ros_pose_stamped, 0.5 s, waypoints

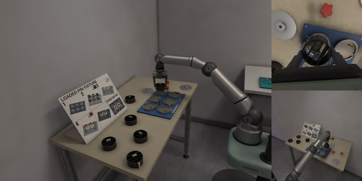R 677 -112 92, 0 0 -100, -96 -29 0, 79. Base. Camera 162 1132 699, 47 -77 -43, -87 -48 -8
pose: {position: {x: 0.6768, y: -0.1120, z: 0.0917}, orientation: {x: 0.804, y: -0.595, z: 0.001, w: 0.002}}
gripper: {position: 0.0787}
base: {forward: 0.0000, left: 0.0000, turn_left: 0.000}

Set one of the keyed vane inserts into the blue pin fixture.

pose: {position: {x: 0.6772, y: -0.1117, z: 0.0675}, orientation: {x: 0.804, y: -0.595, z: 0.001, w: 0.001}}
gripper: {position: 0.0686}
base: {forward: -0.0003, left: 0.0000, turn_left: 0.000}
